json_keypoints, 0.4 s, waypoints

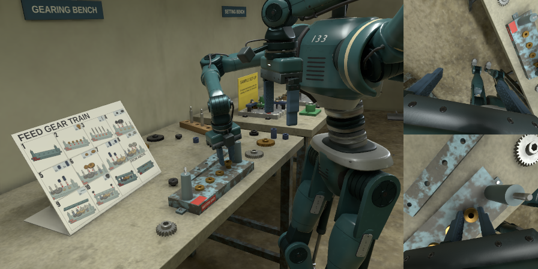R 356 -102 61, -13 -19 -97, -95 -24 17, 29. L 324 261 307, 0 0 -100, 0 -100 0, 110. Base. Camera 618 923 492, -17 -94 -30, -98 19 -6
{"right": {"points": [371.1, -78.5, 177.8, 378.9, -95.9, 56.8, 332.4, -107.6, 65.3]}, "left": {"points": [324.4, 261.3, 427.1, 324.4, 196.3, 307.2, 324.4, 326.3, 307.1]}, "base": [0.0, 0.0, 0.000]}

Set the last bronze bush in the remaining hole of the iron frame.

{"right": {"points": [351.3, -83.2, 175.0, 361.6, -100.1, 56.2, 341.9, -105.1, 57.0]}, "left": {"points": [324.3, 261.3, 427.1, 324.3, 196.2, 307.2, 324.3, 326.2, 307.1]}}
